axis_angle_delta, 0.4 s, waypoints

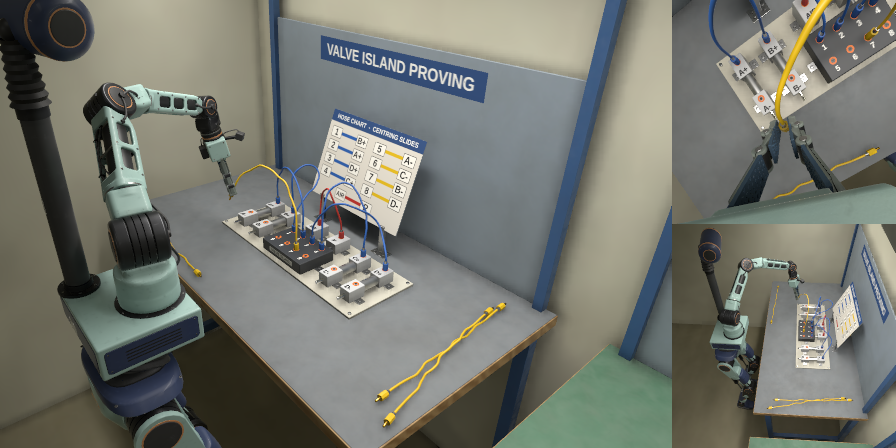R 471 432 172, 22 -6 -97, -31 -95 -1, 15. Base. Camera -257 -981 899, 56 67 -48, 77 -63 2

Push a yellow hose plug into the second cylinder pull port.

position: 5.4 -6.1 -3.1; rotation: -0.15 -0.75 0.64 23.9; gripper: 0.0
base: 0.0 0.0 0.0
